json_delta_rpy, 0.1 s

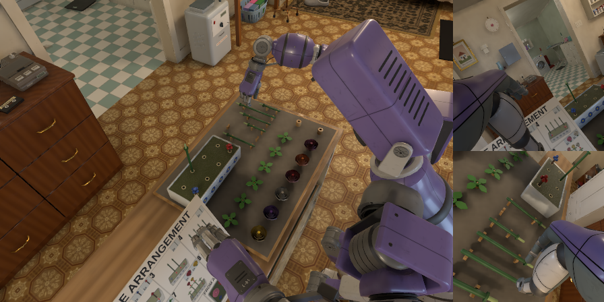R 599 -318 88, 7 -20 -98, 15 97 -19, 16, tips 15 25 124, 15 68 125, 6 44 74, -10 40 66. L 343 350 352, 40 -26 -88, -83 29 -47, 96, tips 15 12 123, 21 -106 124, 4 -106 125, -13 -107 122. Base. Camera 223 503 909, 33 -52 -78, -88 -46 -7

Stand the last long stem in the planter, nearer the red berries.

{"right": {"position": {"x": 0.2, "y": -1.5, "z": -10.3}}}
